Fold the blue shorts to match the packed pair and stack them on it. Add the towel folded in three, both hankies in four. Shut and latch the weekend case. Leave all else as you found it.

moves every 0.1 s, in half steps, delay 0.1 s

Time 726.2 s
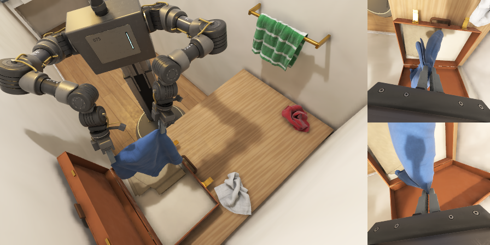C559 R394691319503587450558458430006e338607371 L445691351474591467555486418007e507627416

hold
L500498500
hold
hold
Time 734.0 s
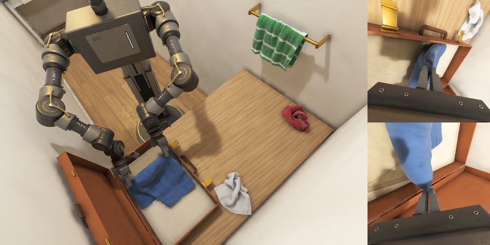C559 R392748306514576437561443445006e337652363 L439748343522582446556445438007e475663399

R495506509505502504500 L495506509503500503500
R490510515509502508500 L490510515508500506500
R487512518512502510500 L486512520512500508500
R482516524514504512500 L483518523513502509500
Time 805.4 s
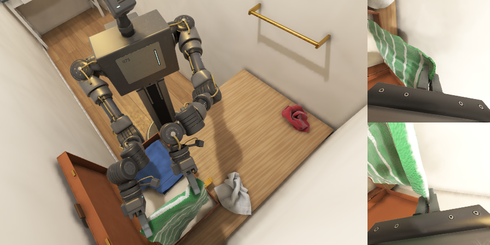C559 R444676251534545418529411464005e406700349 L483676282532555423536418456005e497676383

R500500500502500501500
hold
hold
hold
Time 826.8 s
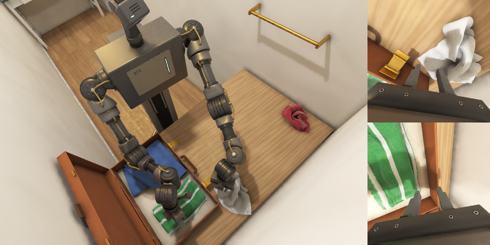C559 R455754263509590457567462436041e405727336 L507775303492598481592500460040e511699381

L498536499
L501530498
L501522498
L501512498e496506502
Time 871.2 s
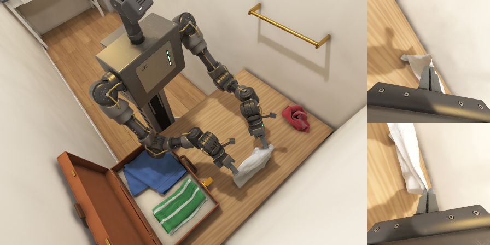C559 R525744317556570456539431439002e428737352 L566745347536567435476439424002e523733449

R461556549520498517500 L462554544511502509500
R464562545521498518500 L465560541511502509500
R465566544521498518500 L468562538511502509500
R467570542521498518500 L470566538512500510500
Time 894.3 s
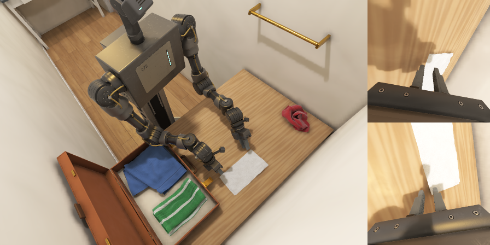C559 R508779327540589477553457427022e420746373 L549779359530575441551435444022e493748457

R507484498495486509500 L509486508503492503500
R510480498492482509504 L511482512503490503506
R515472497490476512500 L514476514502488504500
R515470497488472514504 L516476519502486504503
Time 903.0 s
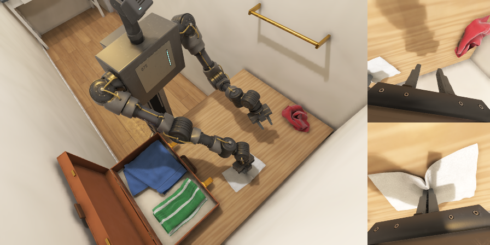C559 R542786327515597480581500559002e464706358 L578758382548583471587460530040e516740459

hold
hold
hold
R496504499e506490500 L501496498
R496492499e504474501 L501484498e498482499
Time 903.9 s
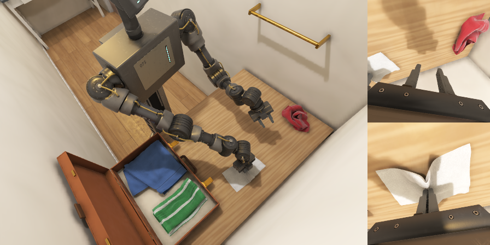C559 R542780327514597481581500559002e465699358 L578750381548583471587460529040e516734459

R498462499e507448501 L498464499e496460499
L500484500
hold
R499502502
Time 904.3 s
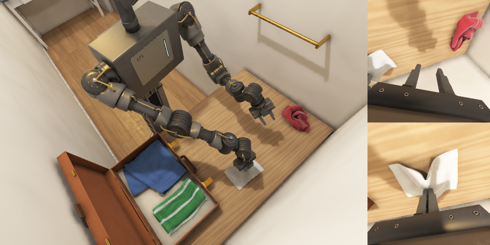C559 R542773327514597481581500559002e465690358 L578744381548583471587460529040e516726459

hold
hold
L500498500
R501492498
R501478498500502500500
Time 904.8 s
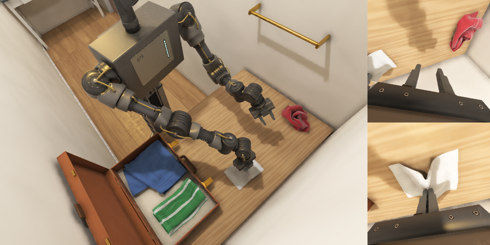C559 R542773327514597481581500559002e464692358 L578744381548583471587460529040e516727459

R498458499501504498500
R494438498501508498500
R491424495501510498500
R488416492503512497500
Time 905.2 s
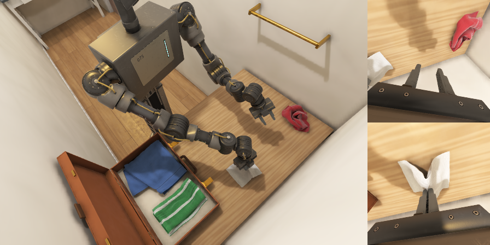C559 R542766327515597481582499557002e460698357 L578744381548583471587460530040e516727459

R487424491502514494500
R485436490503520490500
R480450486503524487500
R477458483504526485500
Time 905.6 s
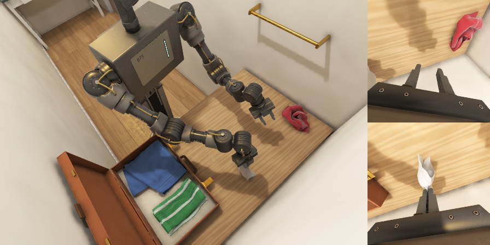C559 R540752325516597481586496550002e455703356 L578744381548583471587460529040e516727459

R471462478504528483500
R468464476504528483500
R464466472503530481500
R461470469504528483500
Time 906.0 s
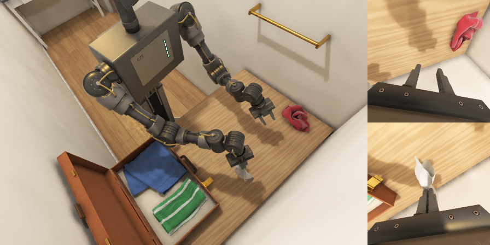C559 R534743321524595480593483531002e449710355 L578744381548583471587460529040e516727459

R455474467504528483500
R453476465504528483500
R452480464503528481500
R450482463504530480500
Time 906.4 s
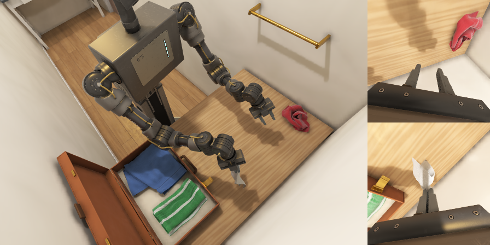C559 R525737315532592477595470512002e441716354 L578744381548583471587460529040e516727459

R449488462503528481500
R447492460503528484500
R444496455500526484500
R439496451497526485500
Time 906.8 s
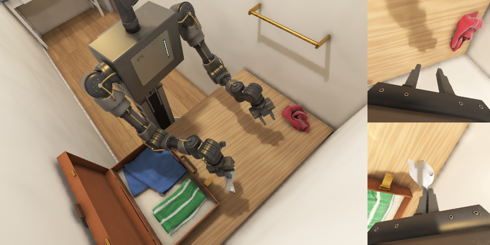C559 R515734307538588472591458493002e432722353 L578744381548583471587460529040e516727459

R432500447497526485500
R424500444496526486500
R421500441496524486500
R418500439493524486500
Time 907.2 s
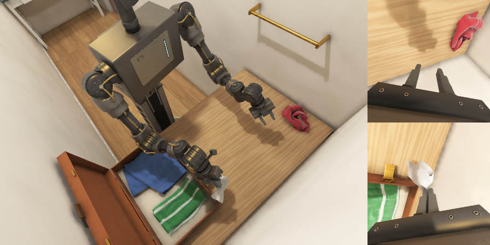C559 R502734297542583463583449478002e421727352 L578744381548583471587460529040e516727459

R418500439495524485500
R420500437495524485500
R421502438495526488500
R423506440496528492500
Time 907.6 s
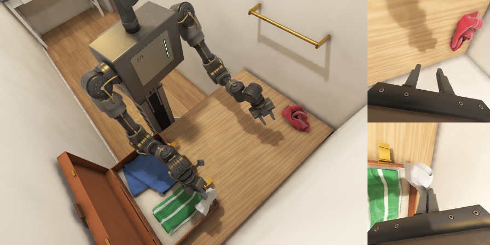C559 R485734285543577454573440468002e413731355 L578744381548583471587460529040e516727459

R424510441497528495500
R426520445500528497500
R426532445500530500500
R428540446500532500500e440500472
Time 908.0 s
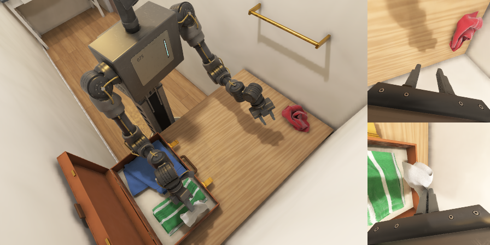C559 R470736273537575445563436456002e404732354 L578744381548583471587460529040e516727459

R431546449499530502500
R439544454500526500500
R450540463500522500500
R464528475500516500500
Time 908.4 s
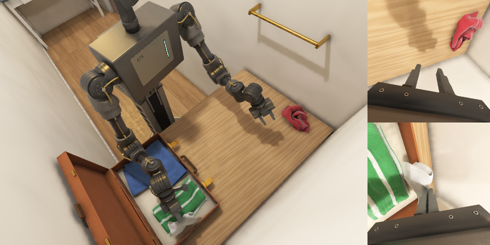C559 R456745263525575438553436444002e395732350 L578744381548583471587460529040e516727459

R476518485499510502500
R488508492
R497504497500502500500
R500500500
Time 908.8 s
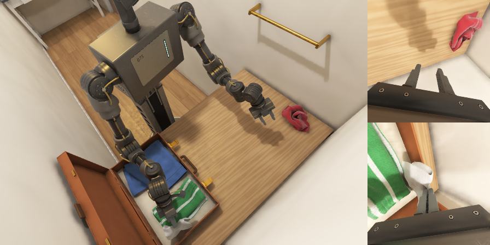C559 R451749259520575436548436440002e392732349 L578744381548583471587460529040e516727459

hold
hold
hold
hold
R499506502
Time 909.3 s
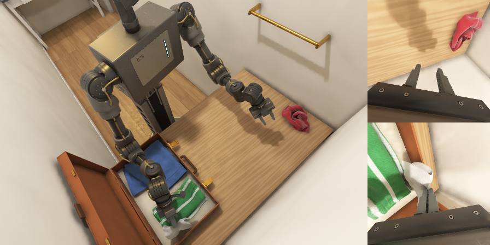C559 R451749259519575436548436440002e392732349 L578744381548583471587460529040e516727459

R496514505
R494522508
R490528512
R486528517
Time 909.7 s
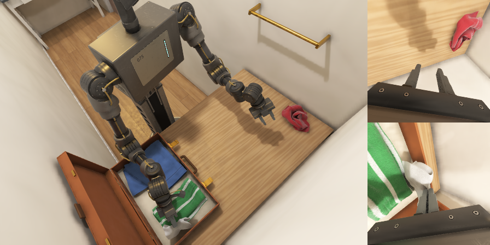C559 R450752260520575436548436440002e392733351 L578744381548583471587460529040e516727459

R482526524
R477524530
R474520533502500501500
R472520534
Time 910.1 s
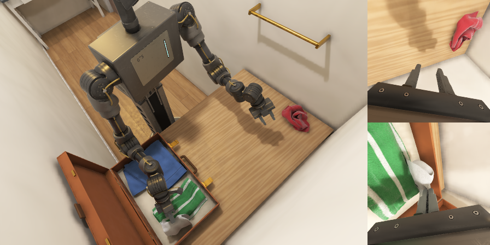C559 R446758265520575436548436440002e389735357 L578744381548583471587460529040e516727459

R473520532502500501500
R473524532502500501500e468506528
R475526529502500501500
R475530529503500503500
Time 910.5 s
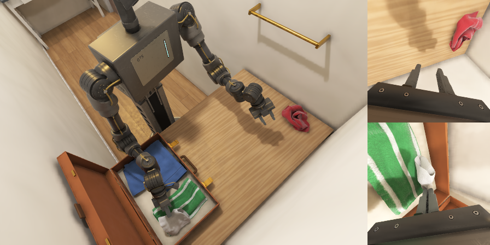C559 R441762272519576437549437439002e383737363 L578744381548583471587460529040e516727459

R477530530
R478528529
R478530529502500501500
R477532527503500503500
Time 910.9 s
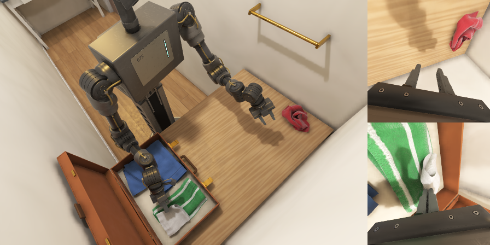C559 R437767277518576438549439439002e379738369 L578744381548583471587460529040e516727459

R478532526
R481532523503502503500
R485526521
R487520515502500501500
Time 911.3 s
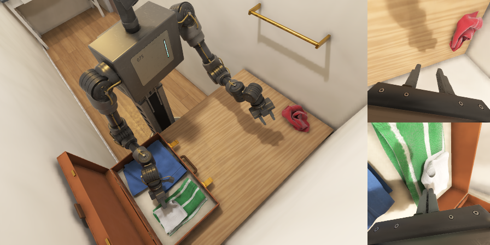C559 R432774282517578440550441437002e376738375 L578744381548583471587460529040e516727459

R491516511
R496508505502500501500
hold
hold
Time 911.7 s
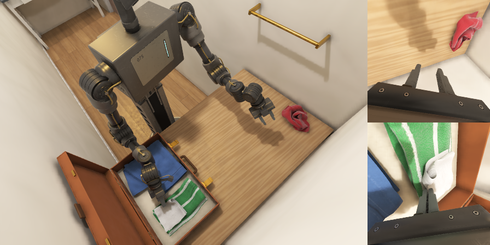C559 R431777284516578440551441437002e375738378 L578744381548583471587460529040e516727459

hold
R497498503500500500510
R498498506500500500522
R498498509
R500498513503500503500
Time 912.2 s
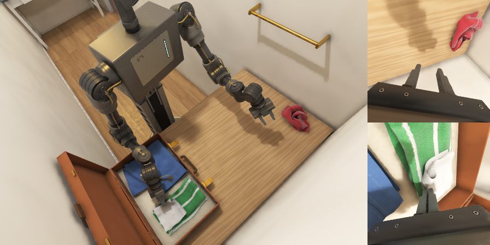C559 R431776285516579440551442437008e374738378 L578744381548583471587460529040e516727459

R499496517e487498491
R500494521505500504500e485496490
R501492527506500502500e482496490
R501490530506500502500e480494486
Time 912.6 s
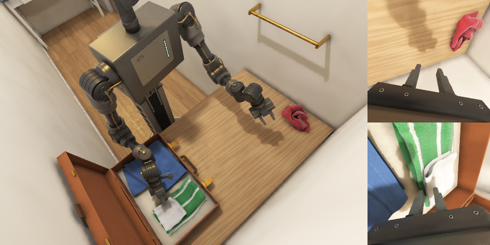C559 R430776288515580442552444435024e372738377 L578744381548583471587460529040e516727459

R500486531503500503500e474494475
R501480530502500504500
R504468527
R506458521502500501500e461462383
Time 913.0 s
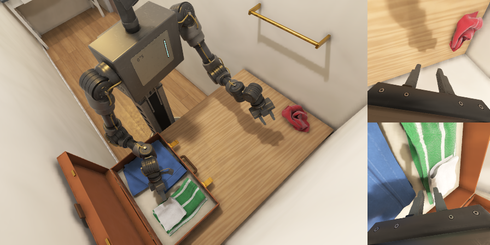C559 R431773294513582444553446434024e367736372 L578744381548583471587460529040e516727459

R508454515e459438339
R506454508e463410311
R500460503502500501500e476400330
R500464500e486422386
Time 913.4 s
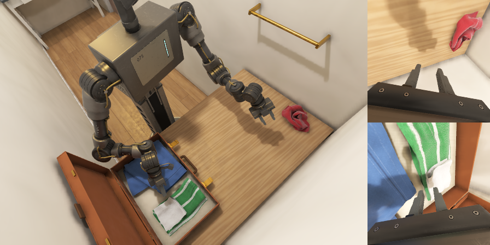C559 R432764298514582444553446434024e359725343 L578744382548583471587460530040e516726459

R502474501
R502482501
hold
hold
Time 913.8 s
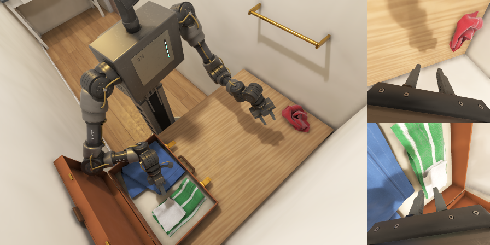C559 R433759298513582445553447434024e357713327 L578744382548583471587460530040e516727459

hold
R505502491
R510500485
R517500477500498500500e518544547
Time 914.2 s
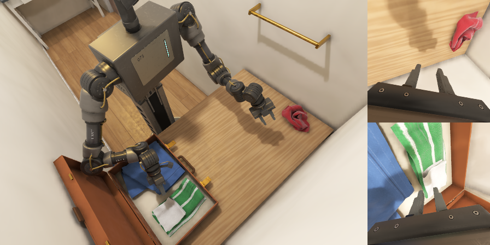C559 R433759298513582445553447434024e358714328 L578744382548583471587460530040e516726459

R520498470
R528498464500498500500
R534494460498496499500
R535494459500494500500
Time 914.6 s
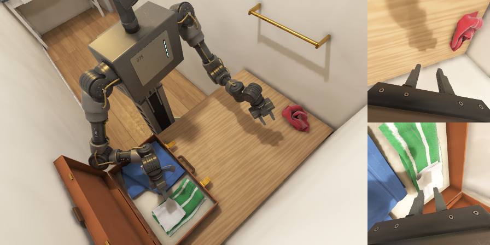C559 R436759293513583445554447434024e363723338 L577744381548583471587460529040e516727459

R533494458499492502504
R536490457499486502500
R537490463502480501504
R540486466502476501500
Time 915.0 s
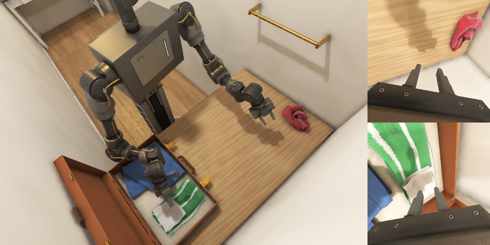C559 R444757283517583446558448438028e379733351 L578744381548583471587460529040e516727459

R542486470500476503500
R539486473500478503500
R534486476502482501503
R525488480500486500500
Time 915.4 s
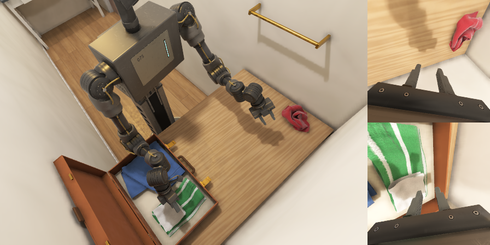C559 R452755277524584451568450447032e398735359 L578744382548583471587460530040e516727459

R519490487500490500500
R510494495
hold
R500500500
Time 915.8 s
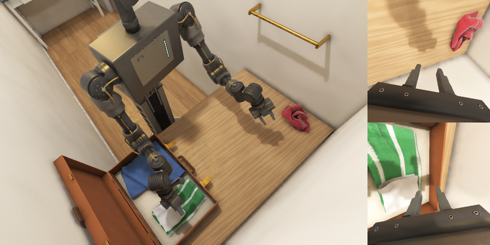C559 R456753274527584453572450452035e405734359 L578744381548583471587460529040e516727459

hold
hold
R503496503500498500500 L506502505497496500500
R509492505 L511504512496490502500
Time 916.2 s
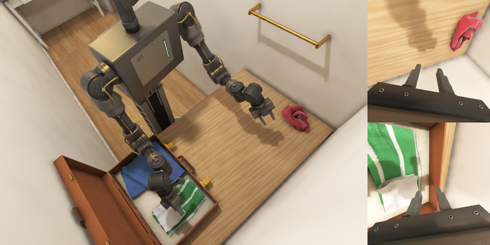C559 R456753274527584453572450452035e405734359 L578744381548583471587460529040e516727459

R516488509499496502500 L516508519493484505500
R521486512499494502503 L520508525492478506497
R527482515500492503500 L527512530491474508500
R531480519500492503500 L531514534488470508500
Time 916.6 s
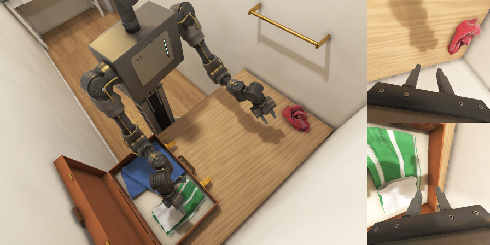C559 R458751275527584453573450454035e403733357 L580745384548583472585463537040e516727459

R533480520497492503500 L533518536488468508500
R534482521499492502500 L530518536488468508497
R536484523499492502500 L531516537489468509500
R537484524500492503500 L530518536489468509500
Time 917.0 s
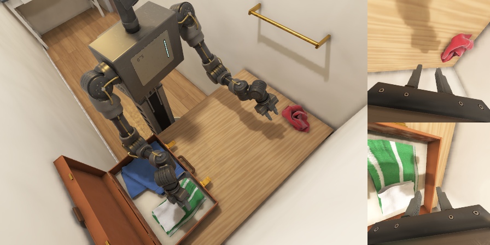C559 R465747279528584454577452459038e401732352 L587748391549584476576472559034e515727460

R536488525500490503500 L531518534488468508500
R536488525500490503503 L528520535488468508496
R538494530499492502500 L528518535488468508500
R538494530499492502500 L528518535491468508500
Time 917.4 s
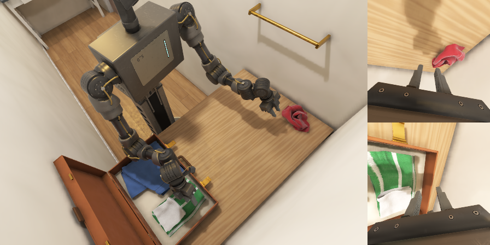C559 R472745284529585456580453464038e402730348 L593752398548585480562483576030e514727459

R539498531500492500500 L530518533492468506500
R541498532500492500500 L530520533493466505500
R543500536500492500500 L530520533493466505500
R543500536500490500500 L527522533496466505500
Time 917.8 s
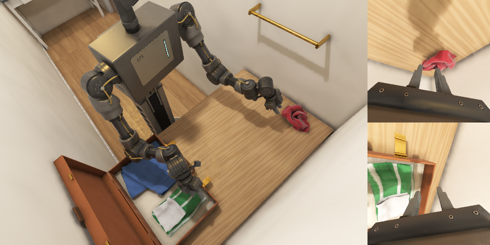C559 R480744290531585457583454468041e404729346 L599756405548586486544490589030e516726457

R543500536501490498500 L527522533496466505500
R544500538501492498500 L527522533496466505500
R547500537501492498500 L527522530495466506500
R550500540500492500500 L524526531495466506500
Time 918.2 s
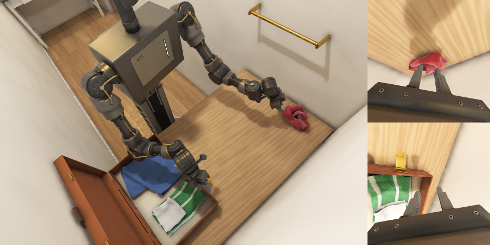C559 R489744297534585459584453473041e409729347 L604760412548588494522495597030e519724456

R550500540500492500500 L525526529496464505500
R549498541500492500500 L524524531496466505500
R546500539501492498500 L524522528496468505500
R540500534501494498500 L519520524496474505500
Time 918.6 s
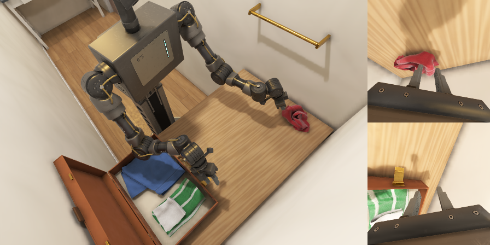C559 R499744305536585461586453478041e414727348 L610766417545589502498498600030e522721452

R532500527500494500500 L514516517497480503500
R521498518 L508510512499486502500
R511498509 L503506505
hold
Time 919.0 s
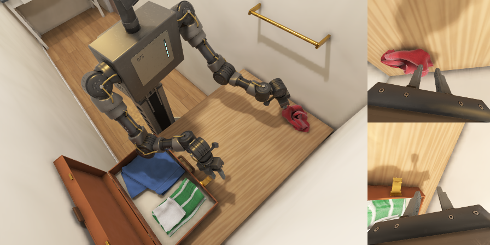C559 R506744311537585462586453481041e419726349 L613769421542591507483500599030e524718449

hold
L500498500
hold
hold
R500500500 L501504498500498500503
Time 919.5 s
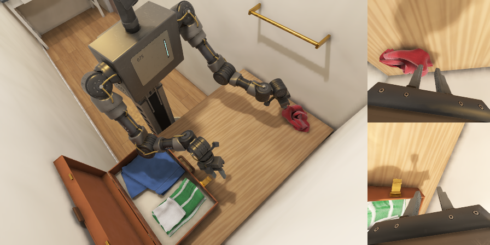C559 R506744311538585462586453481041e419726349 L613769422542591507482500598030e525718449

L501510496500498500506
L501516493
L502522491500500500506
L503528490
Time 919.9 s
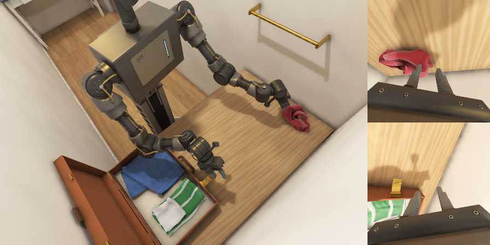C559 R506744311538585462586453481041e419726350 L613771421542591508482500598036e525718448

L503532490498500499503
L505534491
L505532491
L505530494
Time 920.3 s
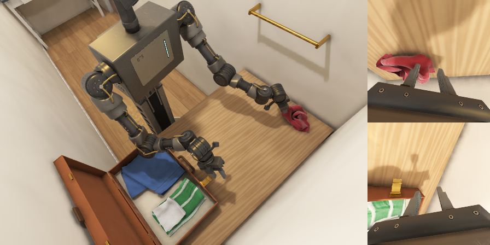C559 R506744311538585462586453481041e419726350 L614776419542591507481500598044e524716445

L505528497
L506522500
L503514500
L500506500
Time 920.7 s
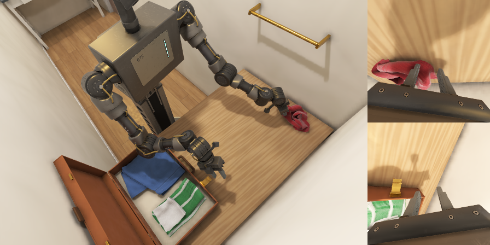C559 R506744311538585462586453481041e419726350 L615783418542590507482501598044e526715444

hold
hold
L500500500
hold
L500500500500500500492
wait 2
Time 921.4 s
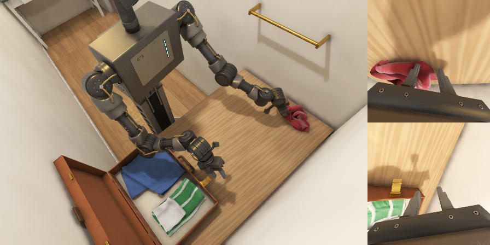C559 R506744311538585462586453481041e419726350 L615784418542590507482501598044e526714444

hold
L500500500502500501493
hold
hold
